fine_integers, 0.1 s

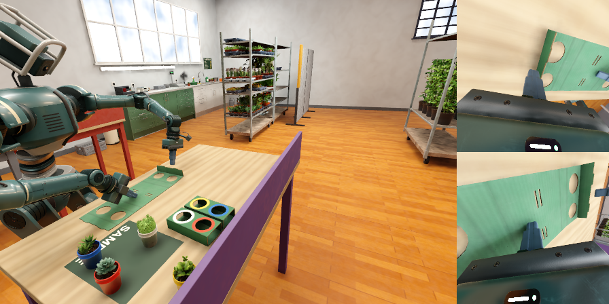R 383 -104 17, 33 60 -73, 35 64 68, 0. L 508 122 59, -12 -22 -97, -47 -85 25, 0. Base. Camera 765 -913 501, 3 93 -36, 100 -5 -4
38259,-10402,1653,6835,26794,10561,0,50776,12210,5912,28044,-7258,-878,0,0,0,0

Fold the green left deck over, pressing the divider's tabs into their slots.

38273,-10322,987,6899,26883,10460,42,51165,12718,5603,27765,-7194,-931,0,6,-2,-1
